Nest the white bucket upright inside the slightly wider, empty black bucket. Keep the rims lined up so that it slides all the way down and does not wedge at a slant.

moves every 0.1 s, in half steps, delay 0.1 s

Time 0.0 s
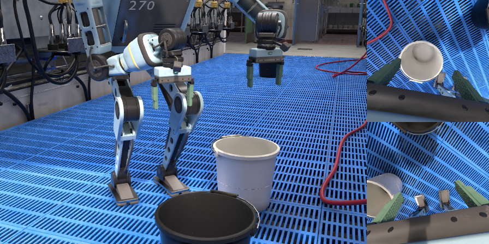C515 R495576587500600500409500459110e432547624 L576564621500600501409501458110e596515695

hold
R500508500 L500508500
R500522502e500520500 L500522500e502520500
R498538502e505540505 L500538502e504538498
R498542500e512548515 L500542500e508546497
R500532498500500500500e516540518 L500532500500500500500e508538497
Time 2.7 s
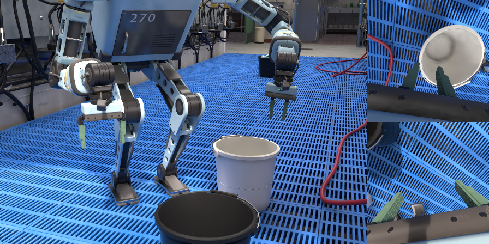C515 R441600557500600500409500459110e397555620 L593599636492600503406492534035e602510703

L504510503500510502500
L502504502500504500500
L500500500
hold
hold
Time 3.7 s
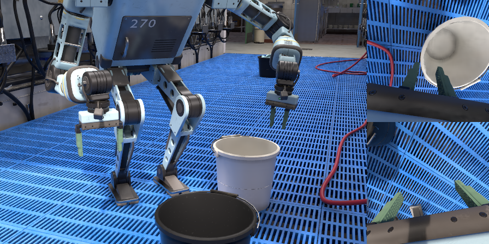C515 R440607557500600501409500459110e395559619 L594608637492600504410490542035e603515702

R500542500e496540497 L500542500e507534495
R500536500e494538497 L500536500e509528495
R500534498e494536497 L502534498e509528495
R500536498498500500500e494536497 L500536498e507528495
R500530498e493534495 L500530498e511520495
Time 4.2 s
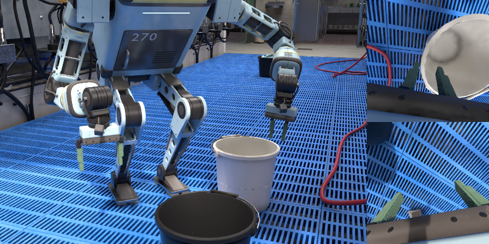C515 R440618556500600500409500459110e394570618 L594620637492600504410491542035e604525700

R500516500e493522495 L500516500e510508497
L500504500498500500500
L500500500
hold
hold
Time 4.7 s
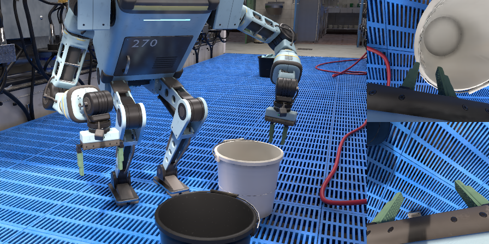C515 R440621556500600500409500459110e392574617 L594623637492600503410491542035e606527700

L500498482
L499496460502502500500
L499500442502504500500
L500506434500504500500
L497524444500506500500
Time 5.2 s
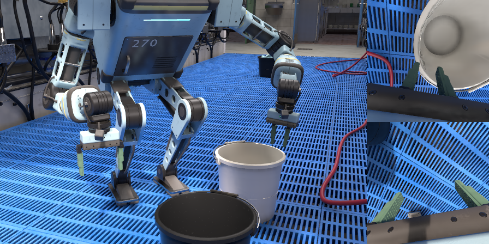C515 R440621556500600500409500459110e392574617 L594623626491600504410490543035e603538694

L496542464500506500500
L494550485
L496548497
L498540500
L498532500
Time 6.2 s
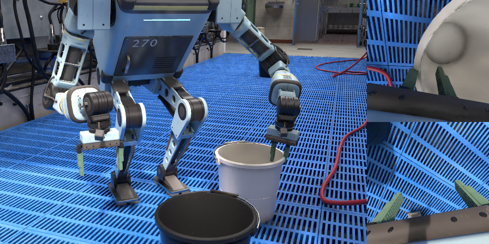C515 R440621556500600500409500459110e392574617 L593636621491600505412490546035e597549688

L501498464
L500498472500502498500
L500500484
hold
hold
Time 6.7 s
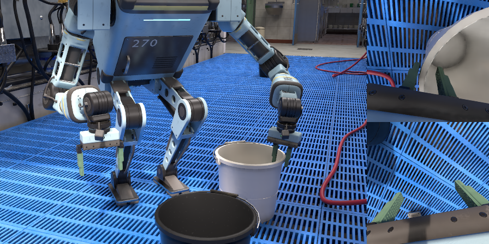C515 R440621556500600500409500459110e392574617 L593636614492600505412491546035e596552683

hold
L500500500500500500464
hold
hold
hold
hold
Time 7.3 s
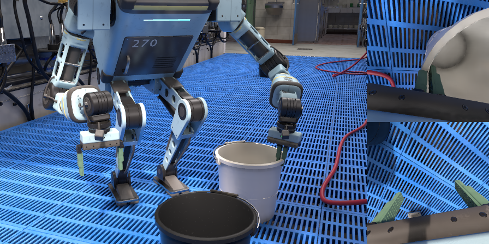C515 R440621556500600500409500459110e392574617 L593636614493600505412491546003e596552683

L498500500500500502500
hold
L500500500
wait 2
L502480500500498502500
L504456498500496502500
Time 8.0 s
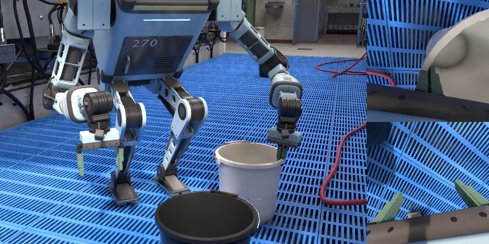C515 R440621556500600500409500459110e392575617 L593635614493600504411492546003e597552683

L505432493502494504500
L505414491502492504500
L504400485500486502500
L502394482500482502500
L499392474500478504500
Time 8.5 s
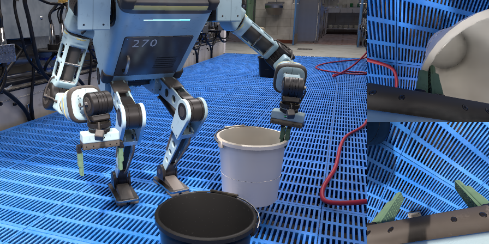C515 R440621556500600500409500459110e392574617 L594615611493600503408492538003e602545685

L496392468502474504500
L487396461500468502500
L480404452500466502500
L471416445500464504500e505510441
L464428440500462504500e514492432
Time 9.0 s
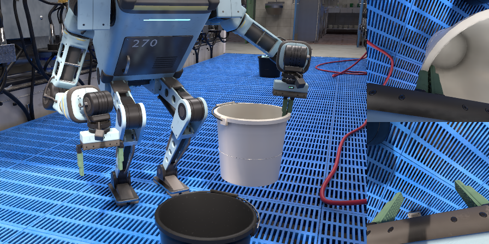C515 R440621556500600500409500459110e392574617 L591588601492600502401492511003e605542677

L458442437498462502500e517480429
L454452435499462504500e515478426
L445464432499462506500e506482419
L440470427499462504500e497488414
L432478424499464504500e487494409
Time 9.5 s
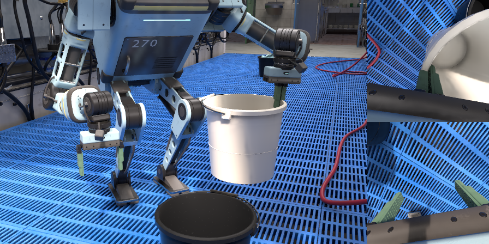C515 R440621556500600500409500459110e392575617 L579575583493600498404492474003e609539657

L428484422499464504500e478494408
L426488421499464504500e468496409
L423492419499464504500e463494410
L422498423499466506500e459494414
L424500427497470506500e452502423
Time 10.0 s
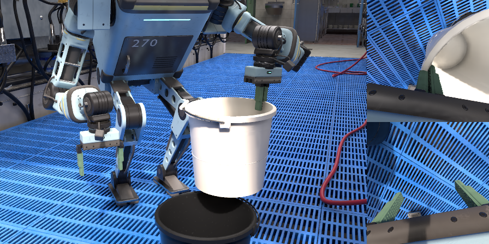C515 R440621556500600500409500459110e392574617 L560573562495600496418493443003e602537631

L429502432497472504500e445508434
L434502438497476504500e444508442
L443502447497480504500e452506454
L450504454497484504500e457504463
L459502463497486504500
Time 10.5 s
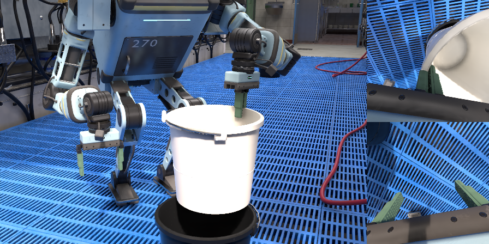C515 R440621556500600500409500459110e392575617 L542575544495600494435493424003e585538610

L468500470496490502500
L482500484
L493498495
L500496500497500504500
hold
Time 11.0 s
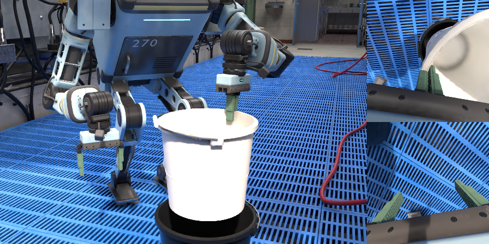C515 R440621556500600500409500459110e392574617 L538575540495600494439492421003e580538606

L500500500
L500516498496500502500
L501534496
L501552496
L500564498
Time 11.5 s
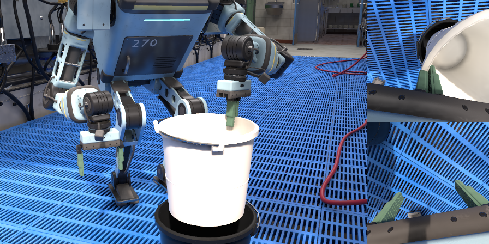C515 R440621556500600500409500459110e392574617 L538580539495600493439491421003e580540607

L500578498
L500584498e490526513
L498588498499500504500e487524512
L498588498e483526510
L498586500e479530509
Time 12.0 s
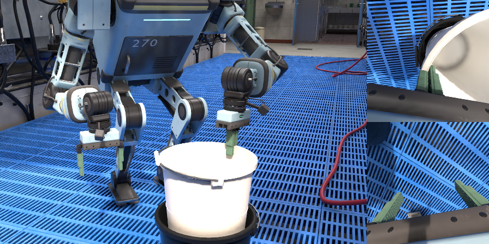C515 R440621556500600500409500459110e392574617 L538603539494600494439492421003e577547611

L500580500496500502500e479526509
L500574500e481522506
L498566498
L498558498
L500550500
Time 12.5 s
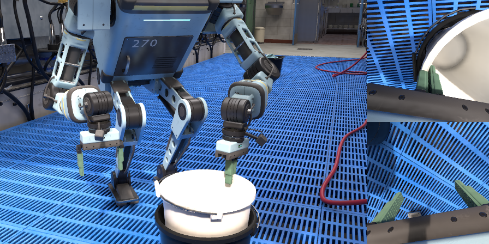C515 R440621556500600500409500459110e392575617 L538626539495600493439491421003e569554612

L498542500
L500534500
L498524496
L500520498
hold
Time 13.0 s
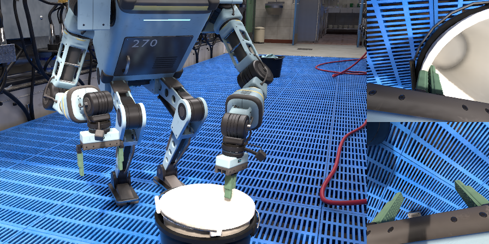C515 R440621556500600500409500459110e392575617 L538635539495600493439491421003e564556612

L500504500
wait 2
L500504500500500500521
L500500500
hold
L500494502
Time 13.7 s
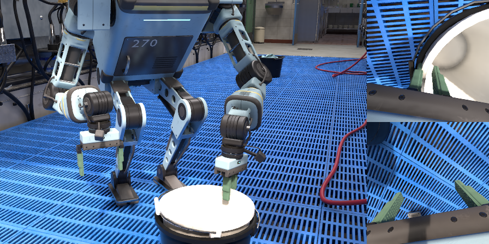C515 R440621556500600500409500459110e392575617 L538635539495600494439492421024e564555611

L500478502
L502456504
L505432505e541484507
L507418507e545478504
L507412505e541478503
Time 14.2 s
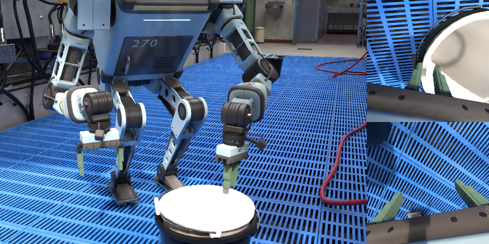C515 R440621556500600500409500459110e392575617 L539622540495600493439491421024e572553613

L505416507e532480502
L505426505e526480499
L504440503
L502466502
hold
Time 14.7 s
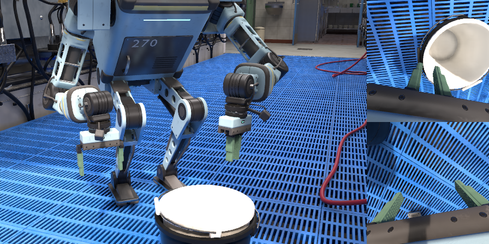C515 R440621556500600500409500459110e392575617 L540604541495600493439491421024e578548613

hold
hold
hold
hold
hold
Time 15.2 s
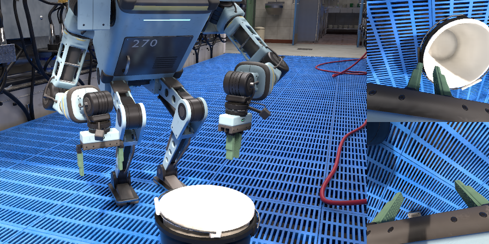C515 R440621556500600500409500459110e392575617 L540604541494600493439491421024e578548613

hold
hold
hold
hold
hold
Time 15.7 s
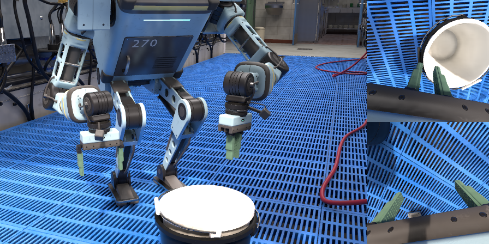C515 R440621556500600500409500459110e392575617 L540604541494600493439491421024e578548613

done
